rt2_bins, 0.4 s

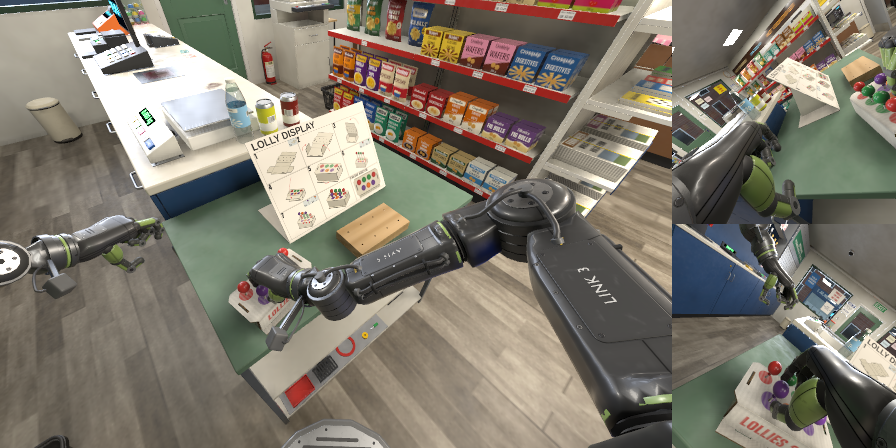R 395 169 872, 19 35 -92, 52 76 40, 18, tips 15 24 124, 15 70 125, 7 45 63, -10 43 56, -22 42 51. L 458 417 927, 33 -17 -93, -83 42 -37, 28, tips 16 -17 107, 16 -77 108, 6 -44 74, -10 -41 66, -22 -39 59. Base. Camera 103 5 1387, 69 2 -72, 2 -100 0

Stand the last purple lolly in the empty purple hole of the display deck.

0 126 123 140 128 128 128 203 128 128 128 128 129 128 127 128 134 128 127 131 128 127 131 128 128 128 128 128 128 180 128 128 128 128 128 128 128 128 128 128 128 128 128 128 128 128 128 128
